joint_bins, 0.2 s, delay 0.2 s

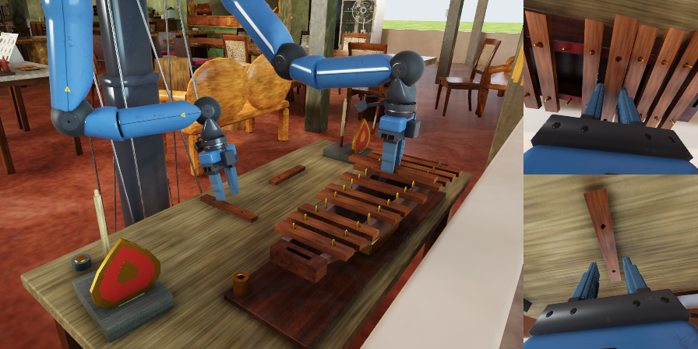R joints -51 -16 113 -13 -86 51, 306 -17 53, 30 0 -96, 0 100 0, 44. L joints -4 42 57 0 -99 3, 668 173 169, 0 0 -100, 2 100 0, 27. Torso joints 721. Base. Camera 953 -673 503, -58 71 -40, 78 63 1

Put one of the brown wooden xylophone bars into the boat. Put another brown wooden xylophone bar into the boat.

128 128 128 128 128 128 120 128 128 128 128 128 128 0 128 128 128 128
